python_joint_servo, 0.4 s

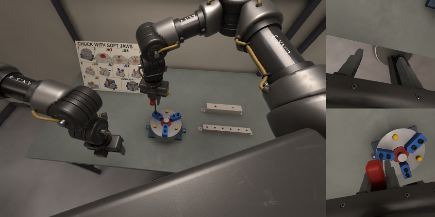R joints 102 13 -111 104 -70 7 31, 488 -98 1019, 0 0 -100, -51 -86 0, 17. L joints 97 11 -114 136 -69 -11 9, 332 121 973, 0 0 -100, -38 -92 0, 69. Torso joints 827. Base. Head -17 56. Camera 119 -21 1511, 54 -17 -82, -30 -96 0
right.servo_j([1.782, 0.226, -1.931, 1.822, -1.220, 0.120, 0.549])
right.gripper.move(0.017)
left.servo_j([1.694, 0.193, -1.994, 2.377, -1.201, -0.200, 0.157])
left.gripper.move(0.069)
torso.move(0.827)
base.move(0.000, 0.000, 0.000)
head.move(-0.301, 0.970)

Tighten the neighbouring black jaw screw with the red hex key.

right.servo_j([1.795, 0.232, -1.949, 1.837, -1.198, 0.129, 0.933])
right.gripper.move(0.000)
left.servo_j([1.696, 0.193, -1.993, 2.379, -1.201, -0.198, 0.159])
